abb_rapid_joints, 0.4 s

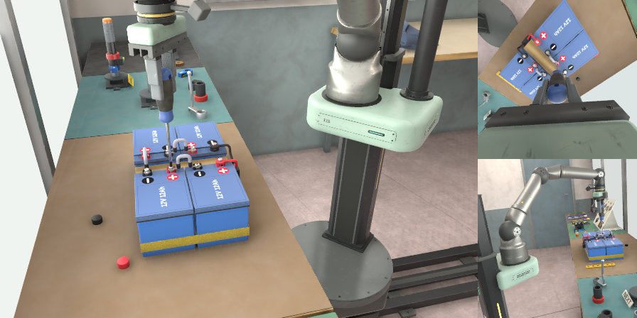R joints -14 42 -48 71 -150 -79 -134, 627 -137 1046, 0 0 -100, 98 21 0, 31. Torso joints 484. Camera 1133 392 1312, -70 -51 -50, -58 81 -1
MoveAbsJ [-13.7,41.8,-48.0,71.0,-149.8,-79.5,-133.9], vmax, fine, tool0;
g_MoveTo 31.4;
Set_torso [484.4];

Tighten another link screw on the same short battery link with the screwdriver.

MoveAbsJ [-18.0,46.5,-59.1,70.6,-141.2,-82.8,-86.7], vmax, fine, tool0;
g_MoveTo 1.0;
Set_torso [482.9];
